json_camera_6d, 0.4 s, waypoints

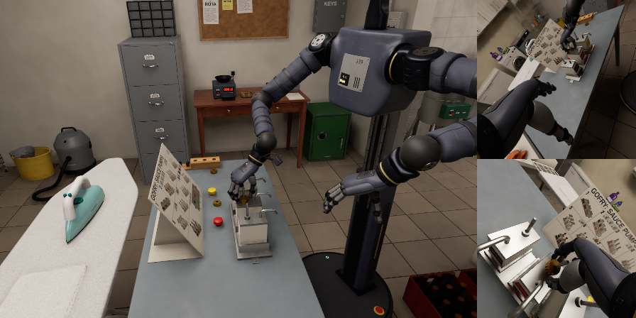R 20 142 1159, 2 88 47, -89 23 -40, 39, tips 15 20 124, 24 74 126, 6 74 125, -10 40 63, -22 39 58. L 288 131 778, 2 89 46, 86 22 -46, 96, tips 15 12 123, 21 -106 124, 4 -106 125, -13 -107 122, -28 -104 102. Base. Camera 807, -2 -89 -46
{"right": {"position": [0.020, 0.142, 1.159], "rotation": [0.462, 0.410, -0.787, -0.887, 0.232, -0.400], "gripper": 0.039, "thumb": [0.015, 0.020, 0.124], "index": [0.024, 0.074, 0.126], "middle": [0.006, 0.074, 0.125], "ring": [-0.010, 0.040, 0.063], "little": [-0.022, 0.039, 0.058]}, "left": {"position": [0.288, 0.131, 0.778], "rotation": [0.509, -0.406, 0.759, 0.860, 0.220, -0.460], "gripper": 0.096, "thumb": [0.015, 0.012, 0.123], "index": [0.021, -0.106, 0.124], "middle": [0.004, -0.106, 0.125], "ring": [-0.013, -0.107, 0.122], "little": [-0.028, -0.104, 0.102]}, "base": [0.000, 0.000, 0.000]}

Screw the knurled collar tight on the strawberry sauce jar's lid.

{"right": {"position": [0.019, 0.141, 1.157], "rotation": [0.940, 0.141, -0.310, -0.340, 0.448, -0.827], "gripper": 0.039, "thumb": [0.015, 0.019, 0.124], "index": [0.024, 0.074, 0.126], "middle": [0.006, 0.073, 0.125], "ring": [-0.010, 0.040, 0.066], "little": [-0.021, 0.039, 0.060]}, "left": {"position": [0.288, 0.132, 0.777], "rotation": [0.509, -0.406, 0.759, 0.861, 0.219, -0.460], "gripper": 0.096, "thumb": [0.015, 0.012, 0.123], "index": [0.021, -0.106, 0.124], "middle": [0.004, -0.106, 0.125], "ring": [-0.013, -0.107, 0.122], "little": [-0.028, -0.104, 0.102]}, "base": [0.000, 0.000, 0.000]}
